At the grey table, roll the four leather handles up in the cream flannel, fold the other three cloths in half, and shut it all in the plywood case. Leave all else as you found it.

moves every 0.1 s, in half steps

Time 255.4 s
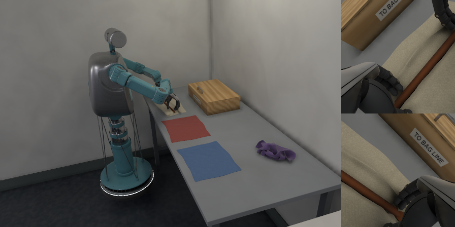C526 R480733747466594490590535526040t515519624i521574625m504574625e464673672 L461732791465593490410464474040t515480624i521426626m504426625e412677849

R502494501496500519500 L503494500494500518500
R500496500497500510500 L500498500497500510500
hold
hold
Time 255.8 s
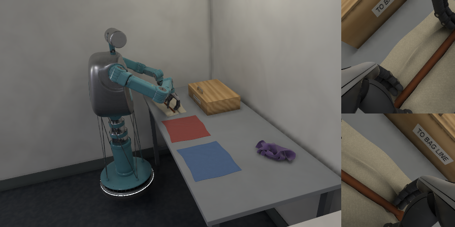C526 R480732747460591489587542525040t515519624i521574625m504574625e465672674 L461732791459591489413458475040t515480624i521426626m504426625e413676848

R497500500501500496500t500499500i500501500m500501500 L497500500501500496500t500501500
R493500500503500492500t500494500i500507500m500506500 L494500498502500491500t500506500i500494500m500494500
R491500498503500490500 L491500498503500490500t500507500
R491500496503500490500i500505500 L490500497503500490500
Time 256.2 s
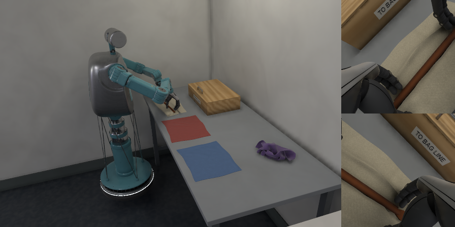C526 R479732747465593490590536526050t515514624i521580625m504580625e465673672 L460732791465593490411463474050t515485624i521421626m504420625e412677849

R490500497503500490500 L491500498503500490500
R491500498502500491500 L492500497503500490500
R496500499502500494500
hold
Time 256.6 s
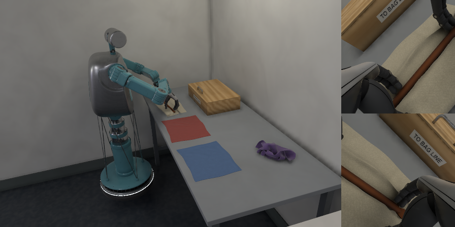C526 R477732746470595492591531526052t515513624i521581625m504580625e464674670 L459732790470595491409469474052t515487624i521420626m504420625e410678850

hold
hold
hold
R500502500501500496500 L499502502502500494500
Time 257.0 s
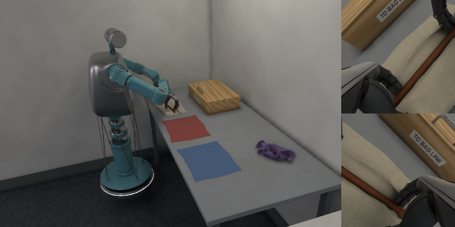C526 R478732747471595492592530526052t515513624i521581625m504580625e464674670 L459732790470595491409469474052t515487624i521420626m504420625e410678850

R498506499502500487500 L497504500504500488500
R497508498504500481500 L496506499506500482500
R496506499506500479500 L497506498506500479500
R496504499506500482500e494504491 L497506498505500484500
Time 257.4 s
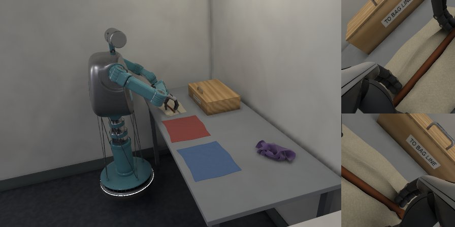C526 R477733746483599495595517527052t515513624i521581625m504580625e462675668 L459733790483598495405482473052t515487624i521420626m504420625e408679851

R498504499504500488500 L498504499503500490500
L500502500502500494500
L500500500
hold
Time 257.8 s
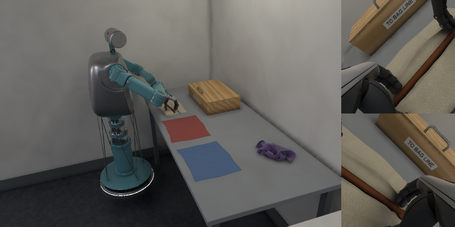C526 R477734746487599496595513527052t515513624i521581625m504580625e462676668 L459734790487599496405486473052t515487624i521420626m504420625e407680851

hold
Rt500504500i500497500m500497500 L502500501499500502500t501496500i500503500m500503500
R503500502499500502500t500510500i500492500m500491500 L504500501t501490500i500509500m500509500
R506500502t500513500i500488500m500488500 L506500502499500502500t500487500i500512500m500512500
R506500502500500503500t500501500i500498500m500499500 L506500502499500504500t500497500i500502500m500501500
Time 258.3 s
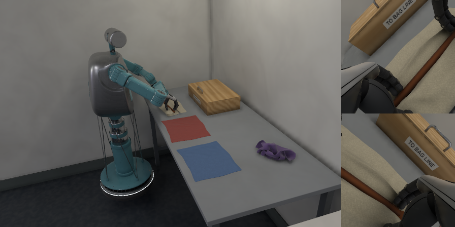C526 R478733747486599496595514527038t515520624i521573625m504573626e462675668 L459733790486599496405485473038t515480624i521427626m504427626e407680851

R504502501499500504500t500505499i500498499m500499499 L504502501t501493499i500504499m500501499
R506504499t500507499i500497499m500498499 L504504501t501493499i500505499m500502499
R507502500499500502500t500509498i500494499 L506502502499500502500t501491499i500506499
R507502500499500502500t500507499i500496500m500497500 L506502502499500504500t501494499e506492502
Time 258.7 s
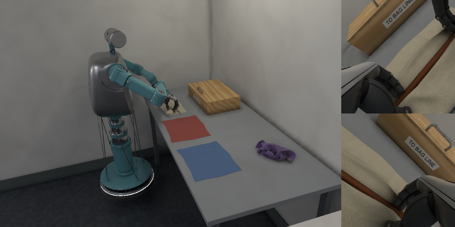C526 R479733747484599495595517527029t515526624i521569624m504571625e463675669 L460733791483598495405483473027t515473624i521432625m504430625e408679850

R504504501500500503500i500498500m500498500 L504502501t500496499i500502499m500502500e507492500
R504500501500500503500i500499500 L504502501499500502500i500502499
R504500501498502503500t500502500i500499500m500498500 L504502501498500503500i500502500
R506502502t500502500i500498500 L505502504499500504500t500497500m500501500
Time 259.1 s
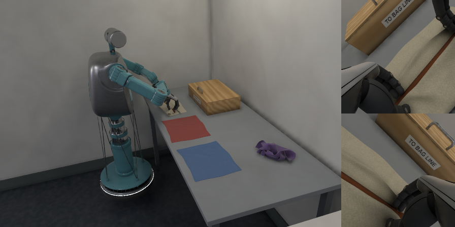C526 R480734747482598495594519527024t515529623i521567624m504569625e463675669 L461734791481598494406480473023t515471623i521434624m504432625e409678850

Rt500504500i500498500m500498500 Li500502500m500501500
Rt500498501i500501501 L502502501t500496500i500502500m500502500
Rt500499500m500500501 Lt500498500
R500502500t500497501i500501501 Lt500505501i500497501m500500501
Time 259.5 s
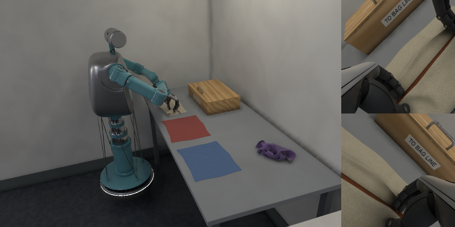C526 R480734747481598495594519526024t515528624i521567625m504567625e463674670 L461733791480598494406479473020t515469623i521436625m504433625e410678850

Rt500497501 Lt500506501
Rm500499500 Lt500506501i500496501
Lt500504501
Li501500500
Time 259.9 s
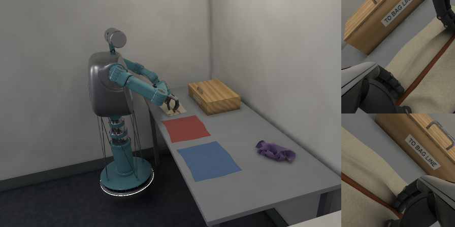C526 R480734747481598495594519526027t515525625i521567626m504567626e463674670 L461734791480598494406479473028t515475624i521432626m504433626e409678850

Li500501500
hold
Rt501501500 Lt501499500
Lt501498500
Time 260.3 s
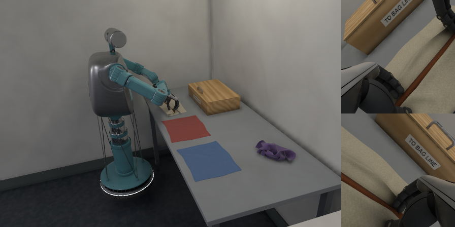C526 R480734747481598495594519526027t515525625i521567626m504567626e463674670 L461734791480598494406479473029t515477625i521433626m504433626e409678850

Lt501497500
Rt501502500
Lt500497500
hold
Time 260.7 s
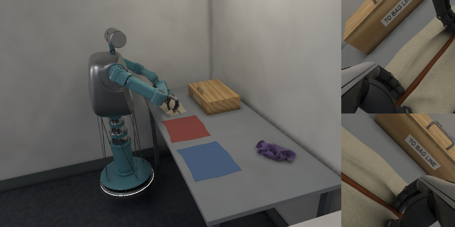C526 R480734747481598495594519526026t515526625i521567626m504567626e463674670 L461734791480598494406479473028t515475625i521432626m504433626e409678850

Rt500501500 Lt500497499
Rt500501499
hold
Lt500497499i500501499
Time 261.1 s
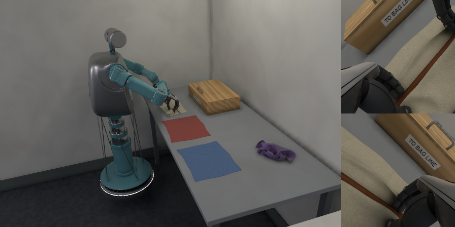C526 R480734747481598495594519526025t515527624i521567626m504567626e463674670 L461734791480598494406479473026t515474624i521432626m504433626e409678850

hold
hold
Li500501500
Lt501499500
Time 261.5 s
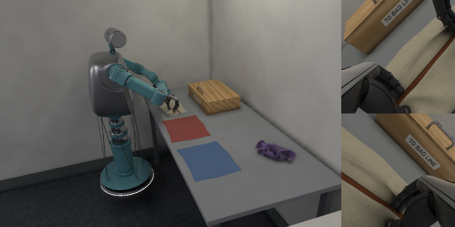C526 R480734747481598495594519526025t515527624i521567626m504567626e463674670 L461734791480598494406479473025t515473624i521432625m504433626e409678850

Li500502500
hold
Rt500500501
hold
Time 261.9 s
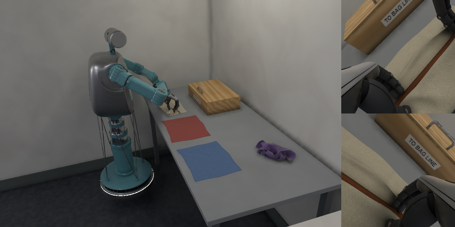C526 R480734747481598495594519526025t515527624i521567626m504567626e463674670 L461734791480598494406479473025t515473624i521433625m504433626e409678850

hold
Lt500499500
hold
hold
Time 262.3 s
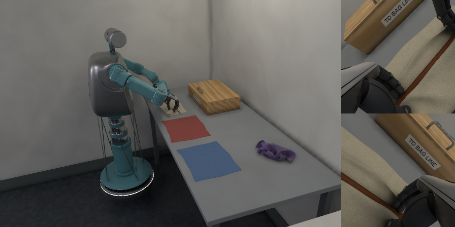C526 R480734747481598495594519526025t515527625i521567626m504567626e463674670 L461734791480598494406479473025t515473624i521433625m504433626e409678850

hold
Lt501500500
Rt500500499 Li500501500
hold
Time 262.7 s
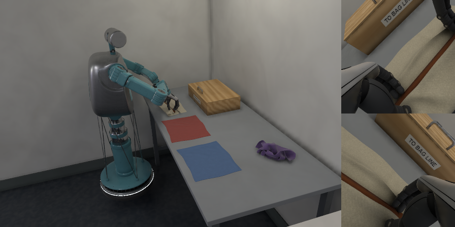C526 R480734747481598495594519526026t515526625i521567626m504567626e463674670 L461734791480598494406479473026t515473624i521433625m504433626e409678850

Lt500499500
hold
hold
Rt500501500
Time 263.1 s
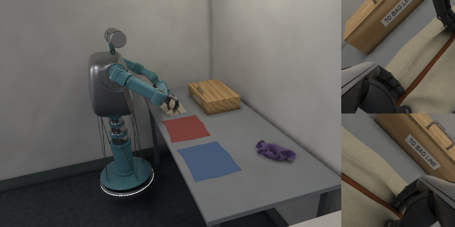C526 R480734747481598495594519526026t515526624i521567626m504567626e463675670 L461734791480598494406479473026t515474624i521433625m504433626e409678850

hold
hold
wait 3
Lt500498500
hold
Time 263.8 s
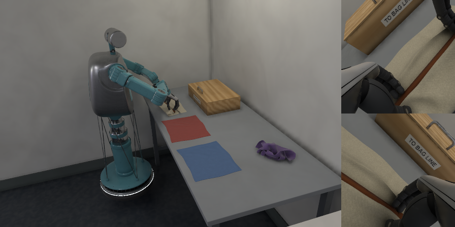C526 R480734747481598495594519526026t515526624i521567626m504567626e463675670 L461734791480598494406479473026t515474624i521433625m504433626e409678850

Li500501500
hold
Rt500501501
Li500501500
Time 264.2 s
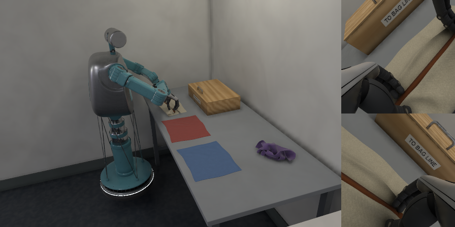C526 R480734747481598495594519526025t515527625i521567626m504567626e463675670 L461734791480598494406479473026t515474625i521433626m504433626e409678850

hold
Rt500501500
hold
hold
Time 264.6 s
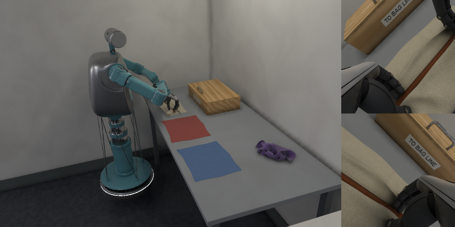C526 R480734747481598495594519526025t515527625i521567626m504567626e463674670 L461734791480598494406479473026t515474625i521433626m504433626e409678850

Lt499498500
Li500501499
Rt500501499
hold
